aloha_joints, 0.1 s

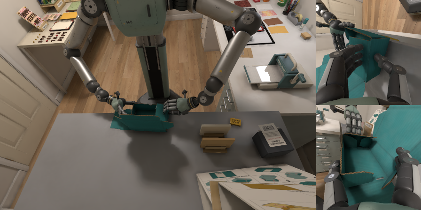R joints 13 48 -51 100 -12 21 105, 496 -55 887, 43 89 -14, 87 -37 32, 126, tips 0 -78 144, 23 73 147, 0 74 147, -23 78 144. L joints 83 53 -123 94 -16 37 47, 497 143 889, -6 -81 -58, 2 58 -82, 28, tips 0 23 145, 23 -21 146, 0 -22 147, -23 -22 146. Torso joints 788. Base. Camera 981 194 1666, -56 -12 -82, -5 99 -11
[1.456, 0.930, -2.138, 1.634, -0.281, 0.641, 0.824, 0.22, 0.000, 0.023, 0.145, 0.023, -0.021, 0.146, 0.000, -0.022, 0.147, -0.023, -0.022, 0.146, 0.220, 0.837, -0.888, 1.738, -0.201, 0.375, 1.832, 1.00, 0.000, -0.078, 0.144, 0.023, 0.073, 0.147, 0.000, 0.074, 0.147, -0.023, 0.078, 0.144, 0.788, 0.000, 0.000, 0.000]

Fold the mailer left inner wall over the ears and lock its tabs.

[1.455, 0.926, -2.137, 1.629, -0.280, 0.641, 0.824, 0.22, 0.000, 0.023, 0.144, 0.023, -0.022, 0.146, 0.000, -0.022, 0.147, -0.023, -0.022, 0.146, 0.196, 0.826, -0.881, 1.752, -0.170, 0.339, 1.829, 1.00, 0.000, -0.076, 0.144, 0.023, 0.073, 0.147, 0.000, 0.074, 0.147, -0.023, 0.076, 0.145, 0.788, 0.000, 0.000, 0.000]
